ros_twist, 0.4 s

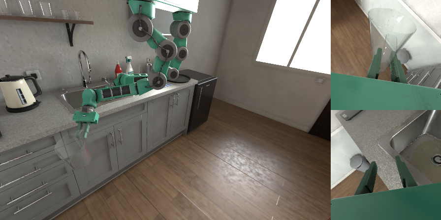R 382 250 1004, 58 58 -57, 71 -71 0, 48. L 109 580 986, -41 71 -58, 87 50 0, 22. Base. Camera -514 911 1506, 39 -78 -49, -87 -48 7

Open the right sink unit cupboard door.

right_twist: {linear: {x: 0.000, y: 0.000, z: 0.000}, angular: {x: 0.00, y: 0.00, z: 0.00}}
right_gripper: {position: 0.048}
left_twist: {linear: {x: 0.000, y: 0.000, z: 0.000}, angular: {x: 0.00, y: 0.00, z: 0.00}}
left_gripper: {position: 0.000}
cmd_vel: {linear: {x: -0.089, y: -0.252}, angular: {z: -0.297}}
